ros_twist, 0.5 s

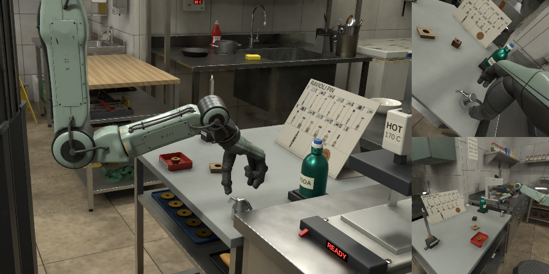R 506 96 107, 1 0 -100, 86 50 1, 69, tips 19 12 148, 30 100 150, 8 101 149, -13 48 80. Base. Camera 256 -1158 663, 11 94 -31, 99 -10 4

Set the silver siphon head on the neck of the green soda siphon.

twist: {linear: {x: 0.000, y: 0.000, z: -0.021}, angular: {x: 0.00, y: 0.00, z: -0.01}}
gripper: {position: 0.070}
thumb: {thumb_x: 0.000, thumb_y: 0.000, thumb_z: 0.000}
index: {index_x: 0.000, index_y: 0.000, index_z: 0.000}
middle: {middle_x: 0.000, middle_y: 0.000, middle_z: 0.000}
ring: {ring_x: 0.000, ring_y: 0.000, ring_z: 0.000}
cmd_vel: {linear: {x: 0.000, y: 0.000}, angular: {z: 0.000}}
